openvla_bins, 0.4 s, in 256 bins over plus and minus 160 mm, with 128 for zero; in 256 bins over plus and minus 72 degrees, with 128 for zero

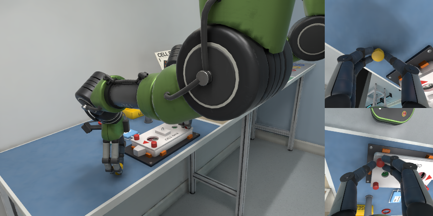R 90 53 847, 2 96 27, -47 25 -85, 12, tips 0 -14 144, 12 14 146, -12 14 146. L -124 159 666, 4 95 29, 15 -30 94, 22, tips 0 20 146, 12 -20 147, -12 -19 147. Base. Camera 1248, -5 -94 -34

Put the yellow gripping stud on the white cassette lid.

146 104 125 134 133 133 57 128 123 129 128 133 128 128 133 129 128 128 128 128 128 128 5 128 114 121 128 141 123 128 141 123 128 128 128
